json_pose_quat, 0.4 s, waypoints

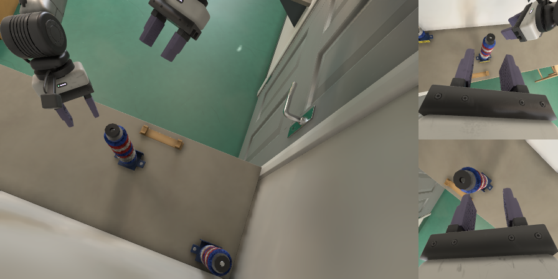R 232 -184 307, 43 28 -86, 55 -83 1, 45. L 128 -20 446, 70 -45 -55, -54 -84 0, 43. Base. Camera 459 55 841, -36 9 -93, -9 99 13
{"right": {"position": [0.232, -0.184, 0.307], "rotation": [0.073, -0.924, -0.278, -0.253], "gripper": 0.045}, "left": {"position": [0.128, -0.020, 0.446], "rotation": [0.135, 0.845, -0.246, 0.455], "gripper": 0.043}, "base": [0.000, 0.000, 0.000]}

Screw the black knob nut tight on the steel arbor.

{"right": {"position": [0.243, -0.131, 0.303], "rotation": [0.008, -0.980, -0.196, -0.042], "gripper": 0.042}, "left": {"position": [0.128, -0.020, 0.447]}}
